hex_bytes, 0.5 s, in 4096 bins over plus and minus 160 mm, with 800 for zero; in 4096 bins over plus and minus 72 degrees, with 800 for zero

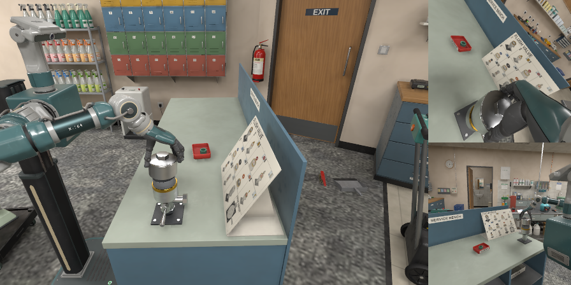R -172 414 673, -6 100 -4, 85 7 53, 89, tips 15 -6 125, 21 100 126, 4 97 126, -12 94 121, -28 95 107. Base. Camera 648, 0 46 89, 100 1 0

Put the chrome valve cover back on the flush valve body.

7FD8429A58038047FF39C800800800800800800800800800800800800800800800800800800
